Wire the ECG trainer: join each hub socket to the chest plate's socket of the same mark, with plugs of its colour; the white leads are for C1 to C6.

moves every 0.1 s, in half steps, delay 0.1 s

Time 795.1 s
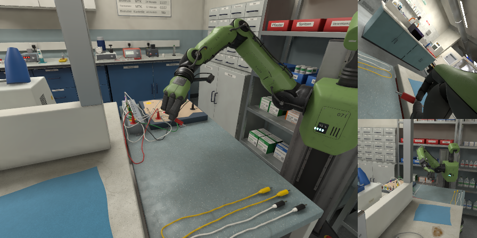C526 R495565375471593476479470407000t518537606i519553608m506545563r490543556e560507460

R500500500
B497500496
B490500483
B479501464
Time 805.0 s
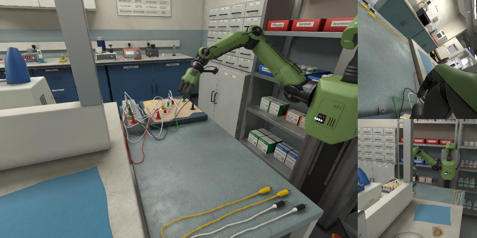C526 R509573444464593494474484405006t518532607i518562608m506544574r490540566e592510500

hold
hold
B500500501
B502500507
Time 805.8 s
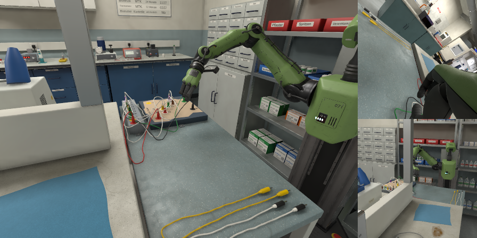C526 R509573434468594492478485404006t518532607i518562608m506544574r490540566e587509494

B519501567
B520501572
R501500497 B521502577
B522502579
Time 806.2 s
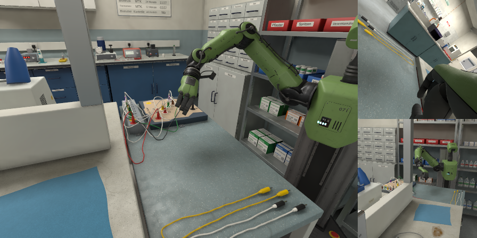C526 R505573398470594487496485401006t518532607i518562608m506544574r490540566e571509472

B522502577
B521502573
B518501567
B516501557
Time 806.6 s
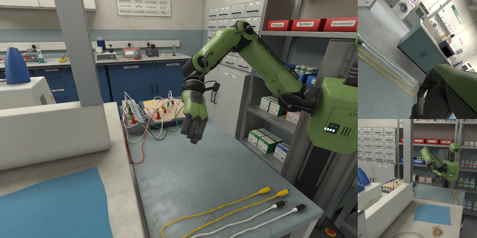C526 R509573354474594481519485403006t518532607i518562608m506544574r490540566e558509442

B513501547
R499500503 B510501536
B506500522
hold
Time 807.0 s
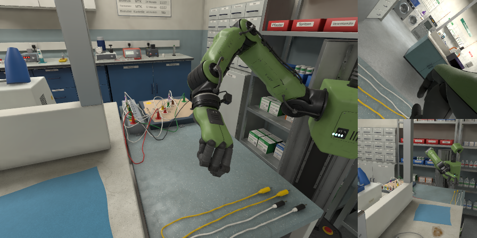C526 R518573328477594477532485407006t518532607i518562608m506544574r490540566e552509421

R499498504
hold
hold
hold
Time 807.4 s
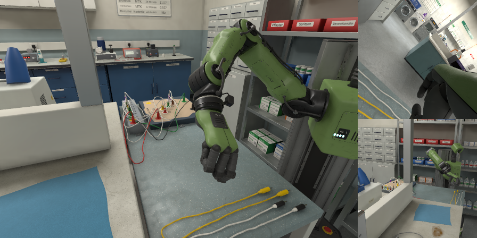C526 R518573326477594476534485407006t518532607i518562608m506544574r490540566e552509419

hold
R505502503501500497500
R529510512506496487500
R554522522511492475500
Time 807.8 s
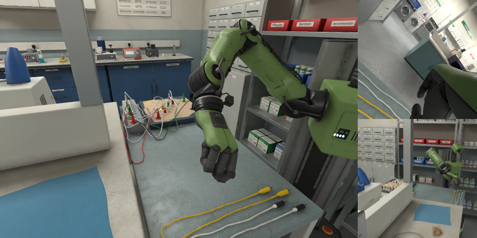C526 R518573326478595477534485407006t518532607i518562608m506544574r490540566e552509419

R571530530517492469500
R576536532521492468500
R578540533523492467500
R578546533524494469500
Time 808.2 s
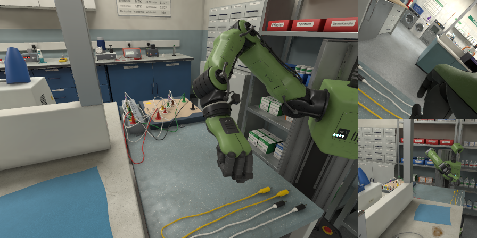C526 R532579332498599487536488408006t518532607i518562608m506544574r490540566e551510420

R576554534524498471500
R571560531523500474500
R554562524519500481500
R532556515511500490500
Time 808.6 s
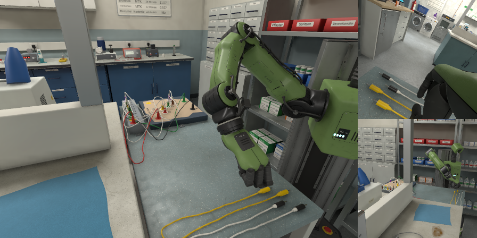C526 R549590339519598504537496407006t518532607i518562608m506544574r490540566e550511419

R515534506505502496500
hold
hold
hold
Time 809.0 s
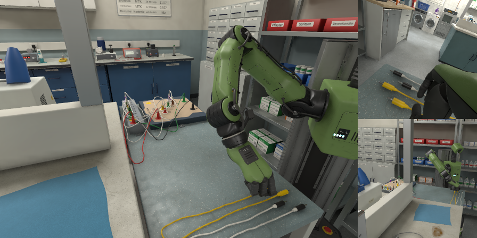C526 R554598341524597509536500407006t518532607i518562608m506544574r490540566e548514417

R508514504500498500500
R517528507501498497500
R518534509
R513530506
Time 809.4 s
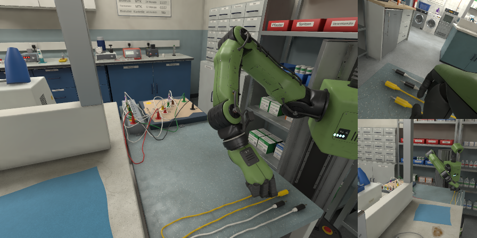C526 R556601342524597509536500407006t518532607i518562608m506544574r490540566e548515417

R507526502
R504520501499500503500e494508496
R502510499
R500502500
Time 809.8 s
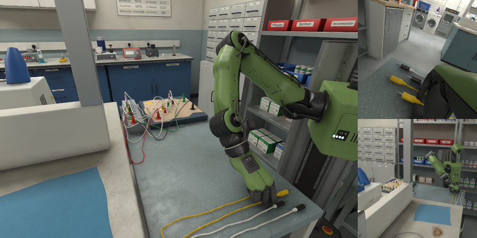C526 R557606343524597509537500407005t518532607i518562608m506544574r490540566e546517417

hold
hold
Rt500499500
Rt500501500i500498500
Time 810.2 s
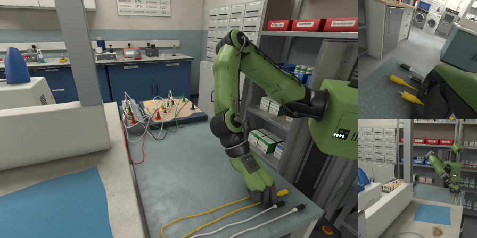C526 R557606343524597509537500407005t518533606i518562608m506544574r490540566e546517416

Rt500504500i500495500
hold
Ri501495500
Rt500502500i501495500
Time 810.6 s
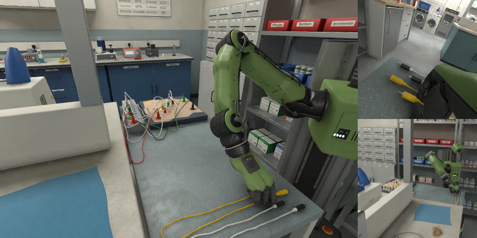C526 R557606343524597509537500407001t518535606i518558608m506544574r490540566e546517416

Ri501495500
Rt500499499i500498499
Rt500505497i501493496m500500498r500500498
Rt501511494i502489493m500500497r500500497
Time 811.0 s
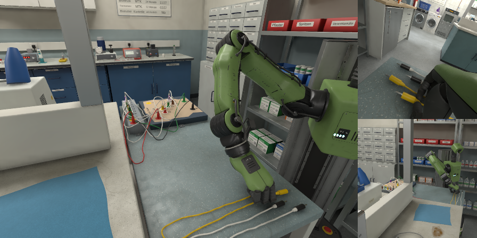C526 R557606343524597509537500407000t518536606i519555608m506544574r490540566e546517416

Rt501508496i502492496m500500497r500500497
Rt501506498i501495498m500500497r500500497
Rm500500497r500500497
Rm500500497r500500497
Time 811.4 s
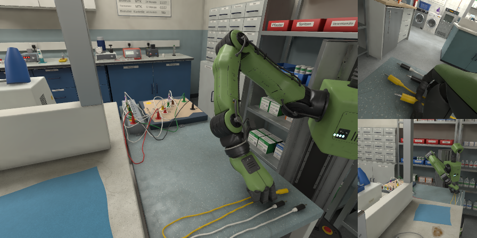C526 R557607343524597509537500407000t518537606i521553607m506544570r490540562e546517416

R497486499t501506497i500494497m500500497r500500497
R495466497501498497500m500500497r500501497
R483444493498498501500m500500497
R471432488493498504500m500500497r500501498
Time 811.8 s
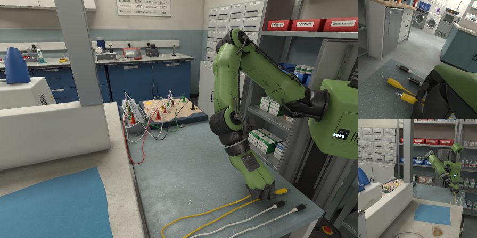C526 R557603342524597509537500407000t517537606i519553607m507544566r490541558e547516417

R454424481489500510500
R442420477486500515500
R434420473485504520500m500501499r500501499
R432426472484506522500
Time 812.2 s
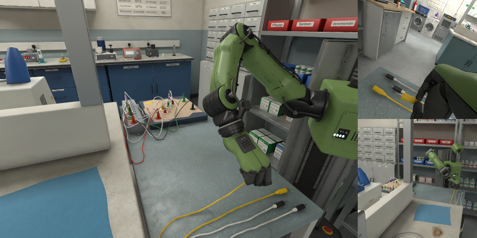C526 R548588339517598502538495407000t517537606i519553607m507544563r490542556e550511420

R427430471485508524500
R425434470485510526500
R429440470485510526500
R436446472487510523500
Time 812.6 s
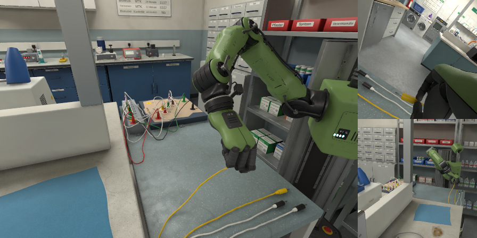C526 R532573332501600491534491406000t517537606i519553607m507545563r490543556e554507419

R458466482492506515500
R482486491
hold
hold
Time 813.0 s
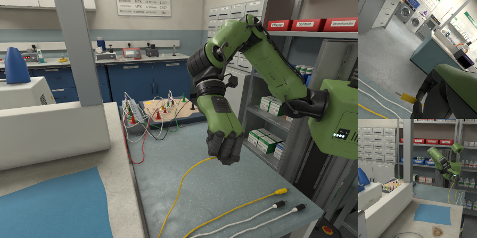C526 R522565328489598485531489405000t517537606i519553607m507545563r490543556e555506417

R502500499500500500500
hold
B500500493
R500500500 B500500480
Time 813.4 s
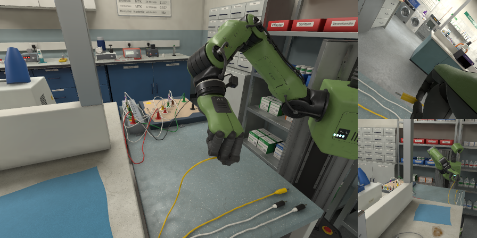C526 R522565328489598485530489405000t517537606i519553607m507545563r490543556e555506417

B500500464
R499500503 B500500450
R499500503 B500500439
R499500503 B500500431
